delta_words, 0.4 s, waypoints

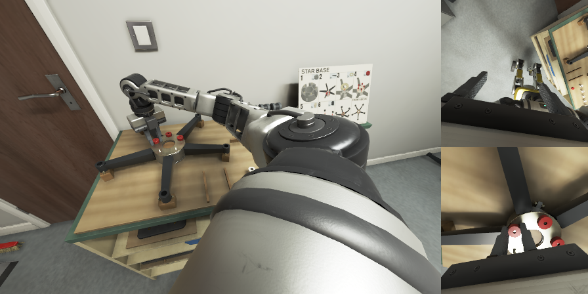R -257 368 450, 0 100 0, 73 0 68, 25. L -338 -35 -159, 0 100 0, 50 0 87, 110. Base. Head -60 42. Camera 450, 0 67 74, 100 0 0

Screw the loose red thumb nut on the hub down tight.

R right 0 cw 29 close 25 L right 0 B500500500 E500500
